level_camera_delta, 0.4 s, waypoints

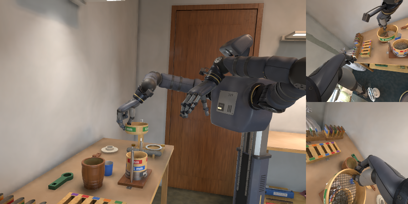R -116 246 985, -1 100 -1, -97 -1 -25, 0, tips 17 41 124, 22 53 125, 8 50 125, -10 43 56, -22 42 51. L 174 145 852, 0 100 0, 91 0 42, 96, tips 15 12 123, 21 -106 124, 4 -106 125, -13 -107 122, -28 -104 102. Base. Camera 528, 1 12 99, 100 -4 0

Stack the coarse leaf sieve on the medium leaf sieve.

R501521575500520499501t498528486i498485493m497487492r499500499l500500499 L500500500500500500500 B500500500
